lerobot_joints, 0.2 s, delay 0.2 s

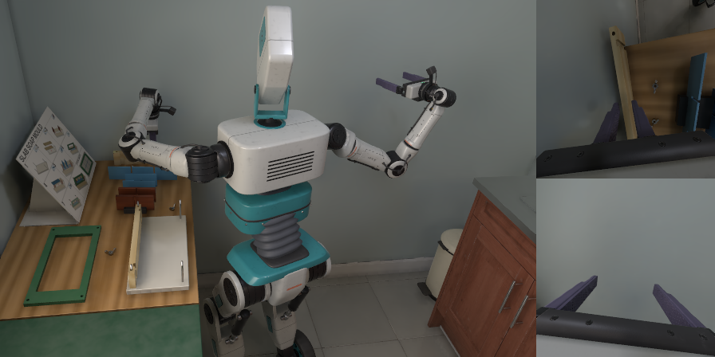R joints -26 57 124 99 -78 103 -23, 174 -628 451, 100 -3 -7, -3 -100 7, 128. L joints 78 25 -63 63 -114 87 -77, 659 191 91, 26 -9 -96, -91 31 -28, 29. Torso joints 325. Base. Camera -1021 718 1004, 71 -47 -52, -52 -85 7
{"right_j1.pos": -25.6, "right_j2.pos": 57.2, "right_j3.pos": 124.4, "right_j4.pos": 99.4, "right_j5.pos": -77.5, "right_j6.pos": 102.9, "right_j7.pos": -22.7, "right_grip.pos": 100, "left_j1.pos": 77.7, "left_j2.pos": 25.4, "left_j3.pos": -63.3, "left_j4.pos": 62.9, "left_j5.pos": -113.6, "left_j6.pos": 87.5, "left_j7.pos": -76.6, "left_grip.pos": 22, "t1.pos": 324.5, "forward.pos": 0.0, "left.pos": 0.0, "turn_left.pos": 0.0}

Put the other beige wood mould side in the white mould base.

{"right_j1.pos": -25.6, "right_j2.pos": 57.2, "right_j3.pos": 124.4, "right_j4.pos": 99.4, "right_j5.pos": -77.5, "right_j6.pos": 102.9, "right_j7.pos": -22.7, "right_grip.pos": 100, "left_j1.pos": 76.9, "left_j2.pos": 24.0, "left_j3.pos": -64.2, "left_j4.pos": 67.0, "left_j5.pos": -114.4, "left_j6.pos": 88.1, "left_j7.pos": -71.4, "left_grip.pos": 22, "t1.pos": 324.5, "forward.pos": 0.0, "left.pos": 0.0, "turn_left.pos": 0.0}
